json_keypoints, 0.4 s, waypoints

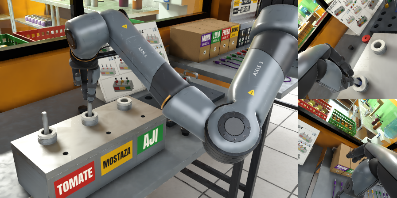R 432 -396 466, -1 0 -100, 90 -43 -1, 96, tips 17 -13 122, 29 106 123, 6 107 125, -18 107 121. L 476 399 204, 3 1 -100, -79 61 -2, 2, tips 16 -36 123, 24 -53 125, 6 -55 124, -13 -42 57. Base. Camera -67 907 543, 51 -74 -43, -82 -58 3
{"right": {"points": [432.6, -396.2, 586.1, 379.4, -371.1, 466.5, 484.2, -420.7, 465.7], "thumb": [16.9, -12.7, 121.9], "index": [29.1, 106.0, 123.5], "middle": [5.6, 107.0, 124.6], "ring": [-18.0, 106.8, 121.1]}, "left": {"points": [472.2, 397.8, 323.5, 466.8, 405.9, 203.4, 484.4, 392.4, 203.8], "thumb": [16.3, -35.6, 123.4], "index": [24.0, -53.2, 124.8], "middle": [5.6, -55.5, 124.4], "ring": [-13.5, -42.0, 56.7]}, "base": [0.0, 0.0, 0.000]}

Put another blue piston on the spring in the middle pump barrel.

{"right": {"points": [432.4, -396.5, 586.0, 379.2, -371.4, 466.4, 484.1, -421.0, 465.6]}, "left": {"points": [472.2, 397.7, 320.4, 467.7, 405.3, 200.3, 483.7, 393.0, 200.6], "thumb": [18.1, -48.2, 119.5], "index": [23.0, -46.4, 122.1], "middle": [5.6, -49.6, 121.5], "ring": [-13.4, -42.1, 56.7]}, "base": [0.0, 0.1, 0.000]}
